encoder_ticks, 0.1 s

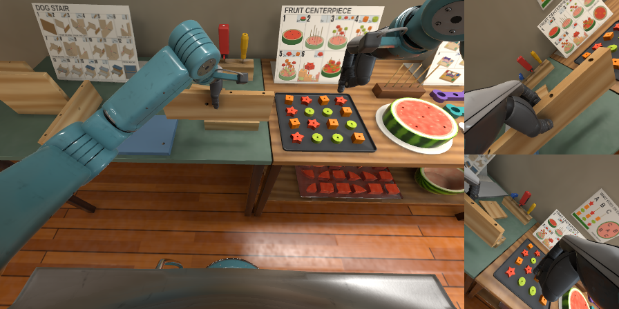R joints 75 52 -48 120 58 -98 54, 495 -240 1102, 0 0 -100, 100 0 0, 0, tips 21 44 80, 18 46 124, 6 44 75. L joints 65 13 -52 95 25 -97 52, 565 53 1002, 0 0 -100, -100 1 0, 13, tips 16 -32 124, 22 -59 126, 4 -59 125. Torso joints 323. Base. Camera 134 1 1366, 56 1 -83, 2 -100 0
2907,2636,1498,3418,2706,931,2657,0,21,44,80,18,46,124,6,44,75,2782,2191,1457,3126,2328,939,2639,13,16,-32,124,22,-59,126,4,-59,125,323,0,0,2048

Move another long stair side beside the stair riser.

2908,2636,1499,3418,2708,930,2658,0,21,44,80,17,48,124,6,44,75,2861,2191,1455,3126,2392,891,2652,0,17,-49,119,21,-47,121,4,-53,122,322,0,0,2048
